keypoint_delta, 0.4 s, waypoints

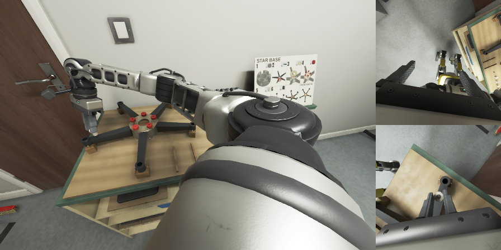R -369 329 347, -16 94 -30, -86 1 51, 23. L -338 -35 -159, 0 100 0, 50 0 87, 110. Base. Head -60 42. Camera 450, 0 67 74, 100 0 0

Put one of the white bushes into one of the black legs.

R475501501478500513517498490 L500500500500500500500500500 B500500500 E500500
